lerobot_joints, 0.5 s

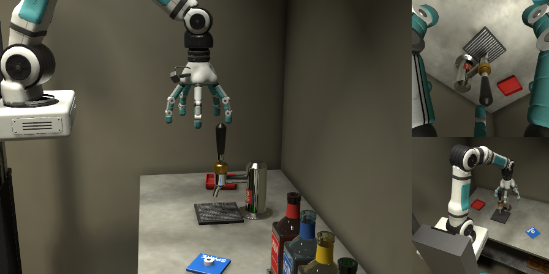R joints 16 14 115 0 52 -93, 506 -124 335, 0 0 -100, 22 98 0, 148, tips 0 -82 147, 78 -26 147, 48 66 147, -48 66 147, -78 -26 147. Torso joints 786. Camera 264 -1392 623, 19 95 -26, 98 -20 0
{"j1.pos": 15.6, "j2.pos": 13.6, "j3.pos": 114.7, "j4.pos": -0.1, "j5.pos": 51.8, "j6.pos": -92.8, "grip.pos": 94, "thumb_x.pos": 0.0, "thumb_y.pos": -82.3, "thumb_z.pos": 146.9, "index_x.pos": 78.1, "index_y.pos": -25.6, "index_z.pos": 147.0, "middle_x.pos": 48.3, "middle_y.pos": 66.5, "middle_z.pos": 147.0, "ring_x.pos": -48.3, "ring_y.pos": 66.5, "ring_z.pos": 147.0, "little_x.pos": -78.1, "little_y.pos": -25.6, "little_z.pos": 147.0, "t1.pos": 785.7}

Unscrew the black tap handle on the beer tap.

{"j1.pos": 13.5, "j2.pos": 14.8, "j3.pos": 113.2, "j4.pos": 0.2, "j5.pos": 51.9, "j6.pos": -42.2, "grip.pos": 72, "thumb_x.pos": 0.0, "thumb_y.pos": -68.1, "thumb_z.pos": 147.0, "index_x.pos": 59.3, "index_y.pos": -18.8, "index_z.pos": 147.0, "middle_x.pos": 36.7, "middle_y.pos": 49.9, "middle_z.pos": 147.0, "ring_x.pos": -36.7, "ring_y.pos": 49.9, "ring_z.pos": 147.0, "little_x.pos": -59.3, "little_y.pos": -18.8, "little_z.pos": 147.0, "t1.pos": 785.7}
